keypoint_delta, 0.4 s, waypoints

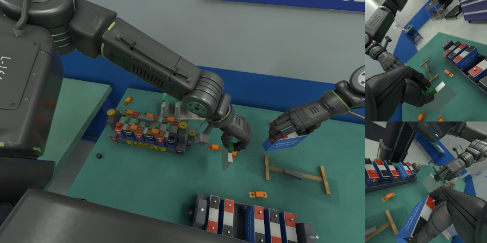R 314 420 243, 1 100 0, -99 1 -17, 81, tips 12 -14 102, 18 96 101, 4 95 103, -10 89 102, -23 86 87. L 133 414 207, 0 100 1, -99 -1 15, 7, tips 13 -30 104, 20 -50 105, 5 -49 106, -8 -34 48, -18 -35 43. Base. Head 12 55. Camera 1469, 0 82 57, 100 0 0

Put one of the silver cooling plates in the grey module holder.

R482473469492501519504499476t500525504i499477506m500488502r500500500l500501500 L516487398508501496494501496t501486495i499506497m500508496r499498498l500499500 B500500500 E501500
